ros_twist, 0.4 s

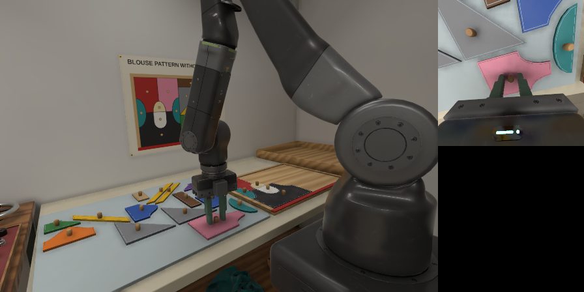R 393 96 828, 0 0 -100, -12 -99 0, 28. Base. Camera -90 387 1128, 83 -53 -18, -55 -84 -4

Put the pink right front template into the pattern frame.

twist: {linear: {x: 0.001, y: 0.001, z: 0.001}, angular: {x: 0.00, y: 0.00, z: 0.00}}
gripper: {position: 0.000}
cmd_vel: {linear: {x: 0.000, y: 0.000}, angular: {z: 0.000}}
